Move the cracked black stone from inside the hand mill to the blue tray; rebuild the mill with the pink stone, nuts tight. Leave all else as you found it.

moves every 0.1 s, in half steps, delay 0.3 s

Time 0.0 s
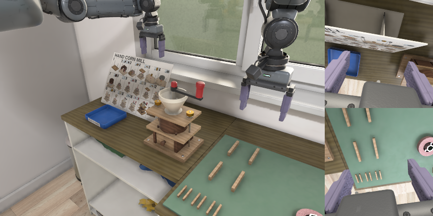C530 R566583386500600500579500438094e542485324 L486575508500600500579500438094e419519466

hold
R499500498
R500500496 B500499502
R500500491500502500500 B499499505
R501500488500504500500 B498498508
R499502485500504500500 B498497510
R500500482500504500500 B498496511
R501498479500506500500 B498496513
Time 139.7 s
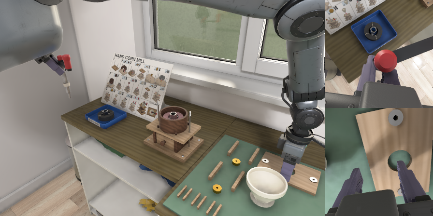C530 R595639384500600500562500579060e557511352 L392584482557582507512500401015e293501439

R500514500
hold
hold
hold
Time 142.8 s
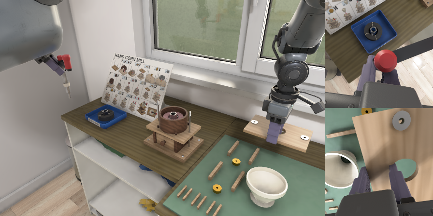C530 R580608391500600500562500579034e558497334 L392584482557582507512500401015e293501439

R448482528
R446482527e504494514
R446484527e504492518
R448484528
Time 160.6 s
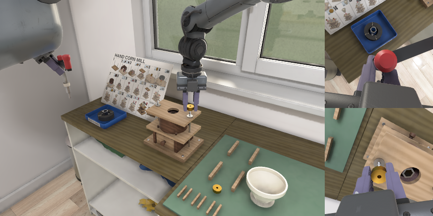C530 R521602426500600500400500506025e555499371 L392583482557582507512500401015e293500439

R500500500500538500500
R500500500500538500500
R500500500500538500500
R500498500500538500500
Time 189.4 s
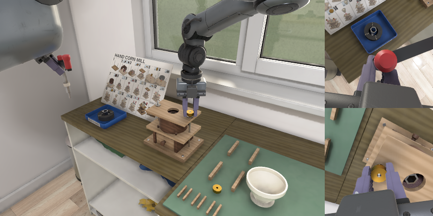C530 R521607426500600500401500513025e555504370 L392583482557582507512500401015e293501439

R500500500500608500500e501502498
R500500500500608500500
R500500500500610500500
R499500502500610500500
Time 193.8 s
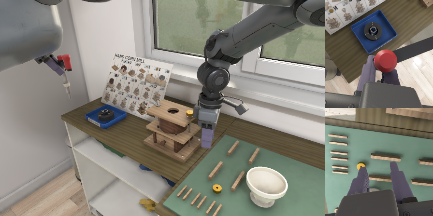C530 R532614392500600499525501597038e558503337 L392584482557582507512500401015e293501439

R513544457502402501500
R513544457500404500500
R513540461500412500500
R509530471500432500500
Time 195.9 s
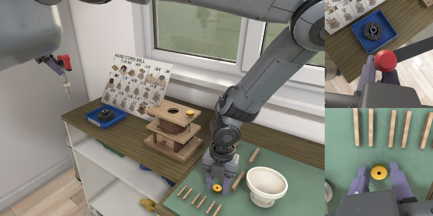C530 R538643374500600500409500542038e556511335 L392584482557582507512500401015e293501439

hold
R502498501500500500462
hold
hold
hold
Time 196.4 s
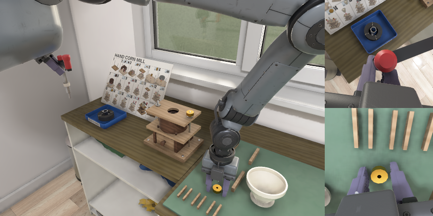C530 R538645373500600500409500541038e556512336 L392584482557582507512500401015e293501439

hold
hold
hold
hold
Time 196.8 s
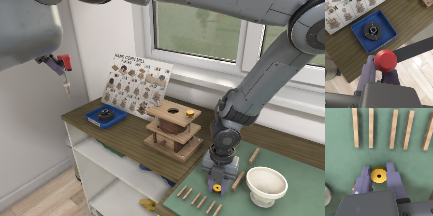C530 R538644373500600500409500541026e556512336 L392584482557582507512500401015e293501439

R499494502
R499482502
R499464502
R498444503
R492430514500488500500
R484420528500466500500
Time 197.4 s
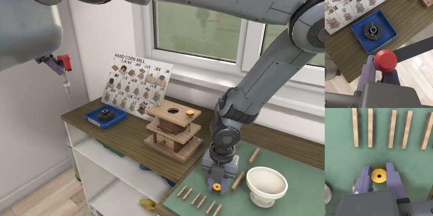C530 R538643374500600500409500541026e557510335 L392584482557582507512500401015e293501439

R478416540500448500500
R471414548500438500500
R469414551498432499500
R468414553498432499500
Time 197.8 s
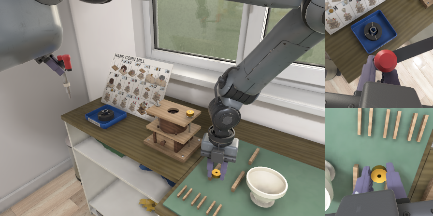C530 R536628377500600500405500530026e557503330 L392584482557582507512500401015e293501439

R466416557500432500500
R464422560500432500500
R459434569500430500500
R453452579499428502500e503518589
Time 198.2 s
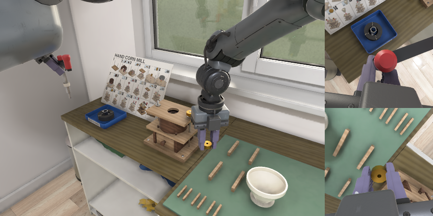C530 R529609387500600500402500481026e558500332 L392584482557582507512500401015e293501439

R447472587500428500500e497520608
R446488592500430500500e490508620
R443498590500432500500e481494624
R446498593500434500500e476476622
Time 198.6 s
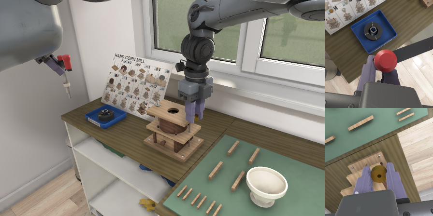C530 R520594402500600500426500433026e559503345 L392584482557582507512500401015e293501439

R444498592500434500500e465468620
R446498592500434500500e457456614
R448500588502436501500e448462606
R450498585502438501500e447474590
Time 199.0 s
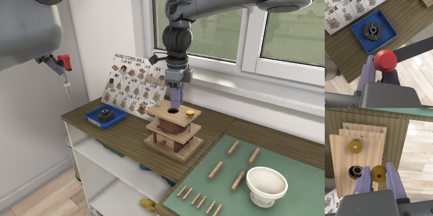C530 R508593422500600500470500405026e555502372 L392583482557582507512500401015e293501439

R457500568500450500500e453488568
R472498546500466500500e469496540
R484498528502480501500e483500522
hold
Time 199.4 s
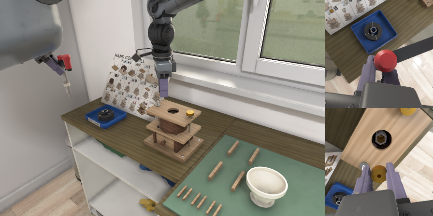C530 R496593442500600500518500402026e544494395 L392584482557582507512500401015e293501439

R500500500500498500500
R500498500
hold
hold
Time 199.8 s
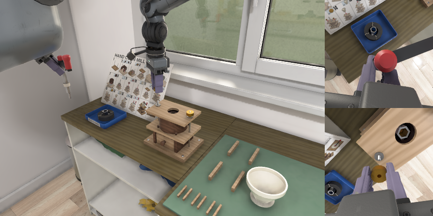C530 R492593449500600500535500406026e539494401 L392584482557582507512500401015e293501439

hold
R502516501500492500500
R502532501500484500500
R500536500500486500500
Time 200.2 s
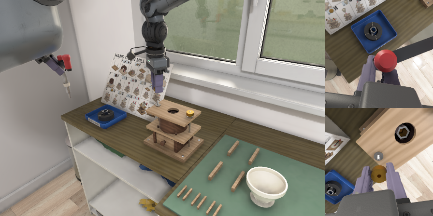C530 R492592449500600500536500407026e539494401 L392584482557582507512500401015e293501439

R499530502500490500500
R499524502
R498520499
R500516500
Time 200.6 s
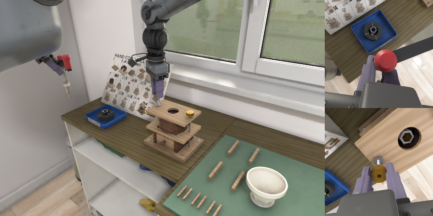C530 R492599449500600499544500410026e538497402 L392584482557582507512500401015e293501439

R502512501
R500508500
hold
hold
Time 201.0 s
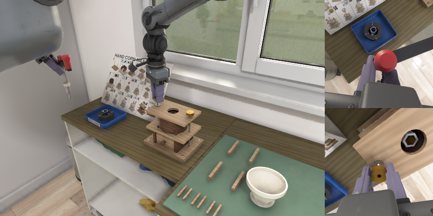C530 R492603449500600499545499411026e538499403 L392584482557582507512500401015e293501439

hold
R499506502
R499512502
R500512500
R500510500
hold
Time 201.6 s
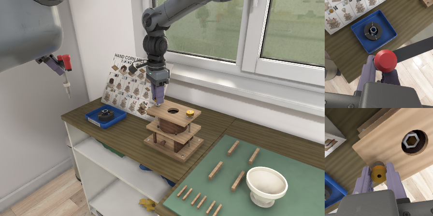C530 R492604449500600499545500411026e537500403 L392584482557582507512500401015e293501439

R498504499
hold
hold
R498504499502530501500
R498504499502562501500
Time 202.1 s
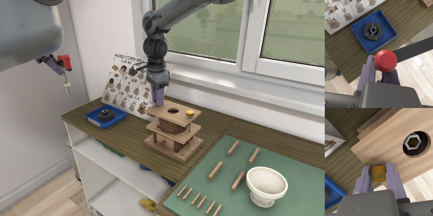C530 R492606449500600499545499411026e537501403 L392584482557582507512500401015e293501439

R497504501500586500500
R497504501500600500500
R499504502500606500500
R499504502500608500500
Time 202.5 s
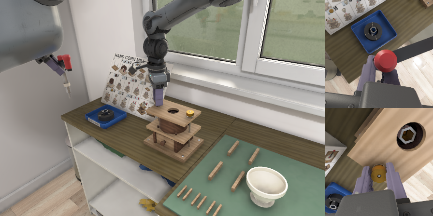C530 R493606449500600500516500401026e537502402 L392584482557582507512500401015e293501439

R499504502500608500500
R499504502500608500500
R499504502500608500500e497518496
R499504502500608500500e496504503
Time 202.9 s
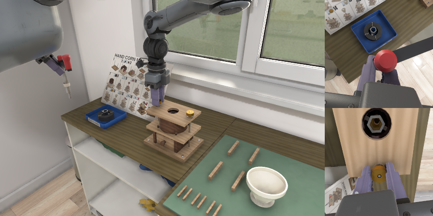C530 R492606449500600500441500419026e538507400 L392584482557582507512500401015e293501439

R499504502500608500500e498496503
R501504503500608500500
R501504503500608500500e499498502
R501504503500608500500
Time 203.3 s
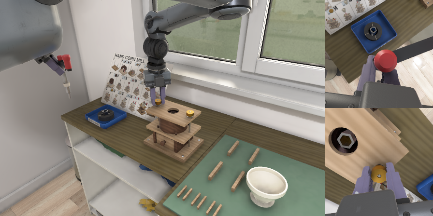C530 R492606448500600500401500487026e538510399 L392584482557582507512500401015e293501439

R501504503500608500500e497506501
R501504503500608500500e498498503
R501504503500608500500
R501504503500608500500e500500500
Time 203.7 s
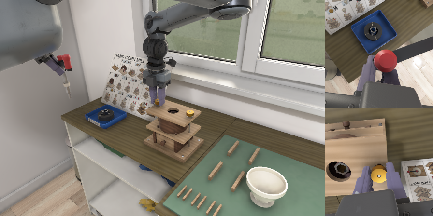C530 R492606449500600500422500562026e538510399 L392584482557582507512500401015e293501439

R502504501500608500500e498496503
R502504501500608500500
R502504501499608502500e499500502
R502504501499608502500
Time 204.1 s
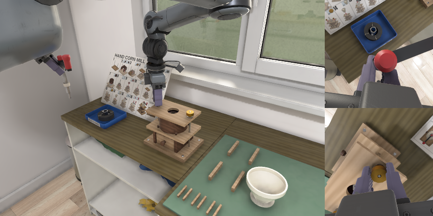C530 R492606449500600500491500600026e538510399 L392583482557582507512500401015e293501439

R502504501500608500500e497506501
R502504501500608500500e498496503
R502504501500608500500
R500504500500608500500e498508499
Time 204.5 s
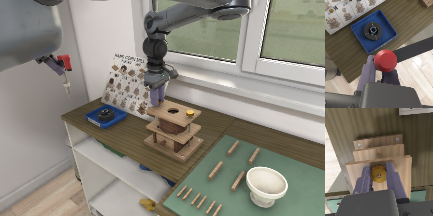C530 R492606449500600500565500576026e538510399 L392584482557582507512500401015e293501439

R500504500500608500500e499498502
R500504500499606502500
R500504500499594502500e500510496
R500504500500576500500
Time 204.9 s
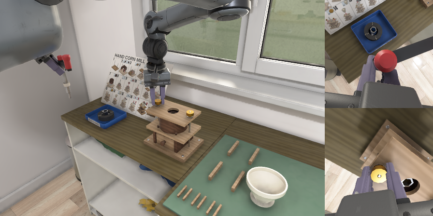C530 R492606449500600500600500505026e538510399 L392583482557582507512500401015e293501439

R500504500500544500500
hold
hold
R500504500500502500510
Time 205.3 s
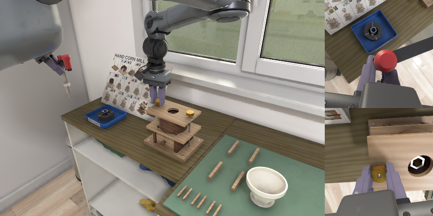C530 R492606449500600500584500446026e538511399 L392583482557582507512500401015e293500439

R500504500500502500508
hold
hold
hold
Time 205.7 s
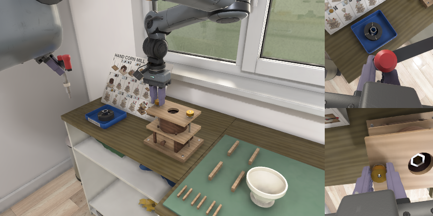C530 R492606449500600500582500443026e538512399 L392584482557582507512500401015e293500439

hold
R500500500500494500500
R500498500500468500500
R499496502500440500500
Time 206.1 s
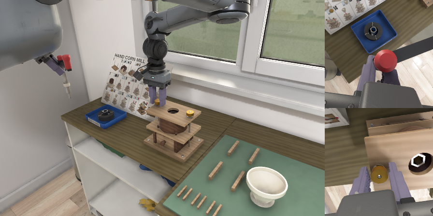C530 R492607449500600500582500443034e538512399 L392584482557582507512500401015e293500439

R499496502500414500500
R500498500500398500500e501478507
R500500500500392500500
R500498500499392502500
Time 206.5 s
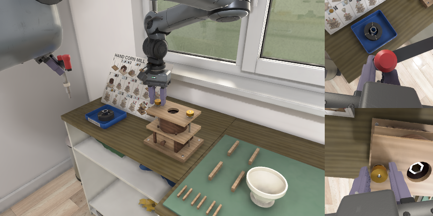C530 R492606449501600500596499472034e538511399 L392583482557582507512500401015e293500439

R500500500500392500500e497478510
R499500502500390500500
R500500500500390500500
R500500500500392500500e499476506
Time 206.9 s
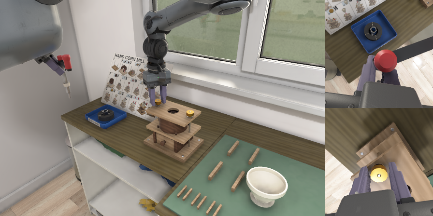C530 R492606449500600500587500550034e538507400 L392583482557582507512500401015e293501439

R500500500500392500500
R499500502500392500500
R500500500500392500500e495474509
R500498500500390500500
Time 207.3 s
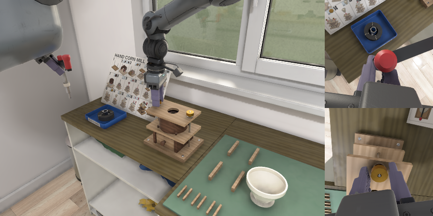C530 R492606449500600500521500598034e537502403 L392584482557582507512500401015e293501439

R500498500500390500500
R499500502500392500500
R502500501500392500500e490476510
R500500500500390500500e495486504 Le500496500
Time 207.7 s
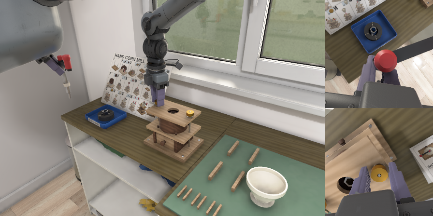C530 R492606449500600500442500582034e536497405 L392583482557582507512500401015e293501439

R500500500500390500500
R500502500500392500500e501502498 Le500500500
R501498503500392500500
R500500500500390500500e504504497 Le500500500
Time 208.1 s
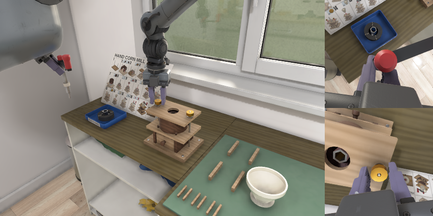C530 R492606449500600500401500513034e534493407 L392584482557582507512500401015e293500439

R500500500500390500500
R501500498499392502500e503504499
R501498503499392502500
R502500501500392500500e500504500
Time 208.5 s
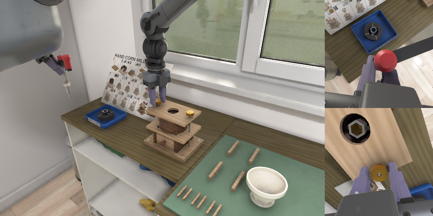C530 R492606449500600500423500436034e534493407 L392583482557582507512500401015e293500439

R499500502502390501500
R500502500500392500500
R500500500500406500500
R500498500500426500466
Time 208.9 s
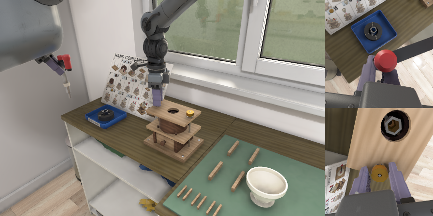C530 R492606449500600500495500400034e534493407 L392583482557582507512500401015e293500439

R500500500500456500500
hold
R500500500
hold
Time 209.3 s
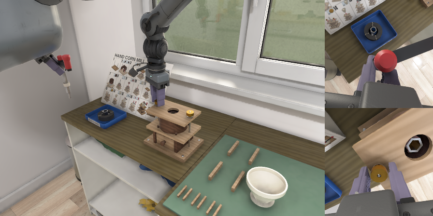C530 R492606449500600500556500417034e532489408 L392584482557582507512500401015e293500439

hold
R500500500500506500500
R500500500500532500500
R500500500500560500500
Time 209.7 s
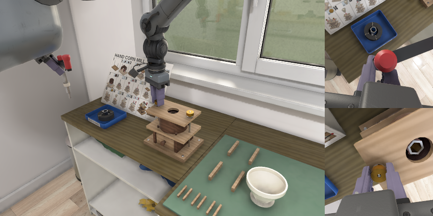C530 R492606449500600500558500418026e532489409 L392584482557582507512500401015e293500439

R500500500500586500500
R500500500500602500500
R500500500500608500500
R500500500500608500500
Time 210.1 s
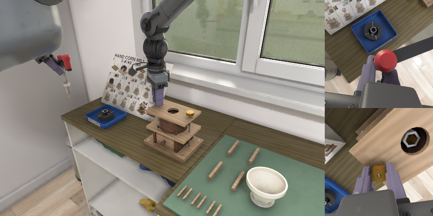C530 R492606449500600500529500404026e533491408 L392583482557582507512500401015e293500439

R500500500500608500500
R499500502500610500500
R499500502500610500500e503516495
R499500502500608500500
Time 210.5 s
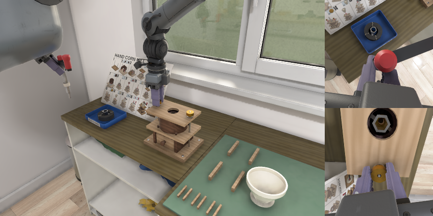C530 R492606449500600500451500413026e536497405 L392583482557582507512500401015e293500439

R499500502500608500500
R499500502500610500500
R499500502500610500500
R499500502500610500500
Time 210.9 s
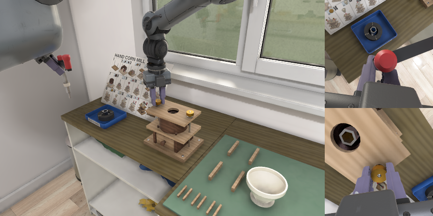C530 R492606449500600500403500477026e537501403 L392584482557582507512500401015e293500439

R499500502500608500500
R501500503500608500500e501516494
R501500503500610500500
R501500503500610500500
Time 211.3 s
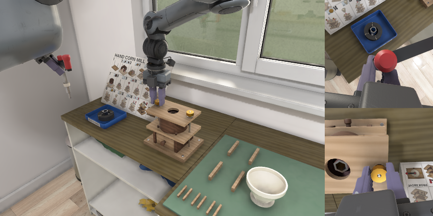C530 R492606449500600500418500557026e538507401 L392584482557582507512500401015e293500439

R500500500500608500500e500500500
R502500501500608500500e501492503
R500500500500610500500
R500500500500610500500e500498500
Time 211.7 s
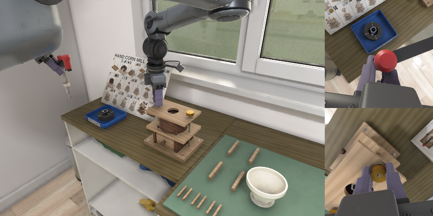C530 R492607449500600500486500599026e538511399 L392584482557582507512500401015e293500439

R500500500500608500500
R500500500500608500500e501490503
R500500500500610500500
R500500500500610500500e501502498
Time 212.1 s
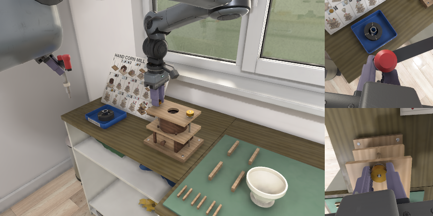C530 R492607449500600500563500578026e538510399 L392583482557582507512500401015e293500439

R500500500500610500500e499496502
R500500500500606500500
R500500500500594500500e503506495
R500500500500576500500
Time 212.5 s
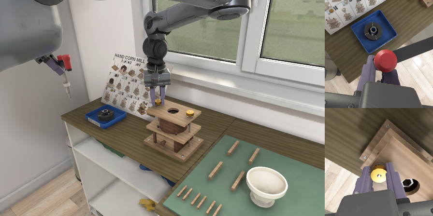C530 R492607449500600500600500506026e538510400 L392583482557582507512500401015e293500439

R500498500500544500500
hold
hold
hold
